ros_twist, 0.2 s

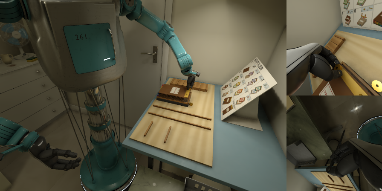R 369 -242 116, 70 72 -2, -4 1 -100, 24, tips 15 27 124, 21 67 125, 5 66 125. L 320 520 91, 0 0 -100, 18 -98 0, 17, tips 16 -29 124, 24 -62 126, 7 -61 126. Base. Camera 741 -268 540, -64 57 -52, 67 74 -1

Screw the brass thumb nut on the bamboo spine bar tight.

right_twist: {linear: {x: 0.000, y: 0.000, z: 0.000}, angular: {x: 0.00, y: 0.00, z: 0.00}}
right_gripper: {position: 0.025}
right_thumb: {thumb_x: 0.000, thumb_y: 0.000, thumb_z: 0.000}
right_index: {index_x: 0.000, index_y: 0.000, index_z: 0.000}
right_middle: {middle_x: 0.000, middle_y: 0.000, middle_z: 0.000}
left_twist: {linear: {x: -0.002, y: 0.001, z: 0.000}, angular: {x: 0.01, y: 0.00, z: -1.29}}
left_gripper: {position: 0.003}
left_thumb: {thumb_x: 0.000, thumb_y: 0.000, thumb_z: 0.000}
left_index: {index_x: 0.000, index_y: 0.000, index_z: 0.000}
left_middle: {middle_x: 0.000, middle_y: 0.000, middle_z: 0.000}
cmd_vel: {linear: {x: 0.000, y: 0.000}, angular: {z: 0.00}}
